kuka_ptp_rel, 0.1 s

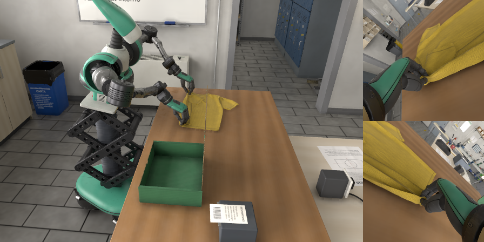R joints 117 63 -123 141 -145 69 -86, 435 -154 826, 8 1 -100, 100 0 8, 0, tips 14 48 121, 21 57 126, 4 55 124, -12 50 122, -28 53 109. L joints -49 103 42 141 34 -60 83, 442 220 825, 9 0 -100, -100 0 -9, 0, tips 15 -46 122, 23 -59 126, 3 -54 125, -13 -50 122, -27 -51 109. Torso joints 179. Base. Camera 558 -1509 1597, -8 87 -49, 100 9 1

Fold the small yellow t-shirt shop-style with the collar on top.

R: SET_thumb({thumb_x -2.2, thumb_y -17.0, thumb_z 8.0})
R: SET_index({index_x 0.6, index_y 10.5, index_z 4.0})
R: SET_middle({middle_x -0.4, middle_y 5.6, middle_z 1.6})
R: SET_ring({ring_x 0.0, ring_y 3.1, ring_z 0.0})
R: SET_little({little_x 0.0, little_y 3.1, little_z 0.0})
L: SET_thumb({thumb_x -2.0, thumb_y 17.5, thumb_z 8.0})
L: SET_index({index_x 0.5, index_y -11.0, index_z 4.0})
L: SET_middle({middle_x -0.4, middle_y -6.0, middle_z 2.0})
L: SET_ring({ring_x 0.0, ring_y -3.6, ring_z 0.0})
L: SET_little({little_x 0.0, little_y -3.6, little_z 0.0})
